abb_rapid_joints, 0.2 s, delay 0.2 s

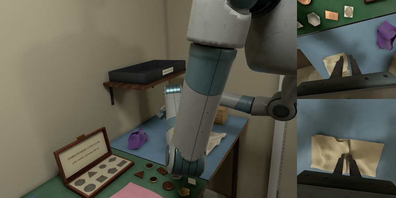R joints 15 3 -24 85 9 -97 1, 524 -120 14, 0 0 -100, 38 -93 0, 19. L joints 8 8 -28 108 15 -91 142, 512 65 102, 26 -22 -94, 92 36 17, 25. Torso joints 935. Base. Camera -258 605 589, 85 -44 -30, -48 -87 -8
T_ROB_R: MoveAbsJ [14.9,3.1,-23.6,84.8,8.7,-97.0,1.1], vmax, fine, tool0;
T_ROB_R: g_MoveTo 18.8;
T_ROB_L: MoveAbsJ [8.3,8.3,-27.9,108.1,14.9,-91.2,142.1], vmax, fine, tool0;
T_ROB_L: g_MoveTo 25.1;
Set_torso [935.1];
Set_base [0.0,0.0,0.0];

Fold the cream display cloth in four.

T_ROB_R: MoveAbsJ [14.8,3.0,-23.6,84.5,8.6,-96.7,1.1], vmax, fine, tool0;
T_ROB_R: g_MoveTo 11.8;
Set_base [0.1,0.0,0.0];
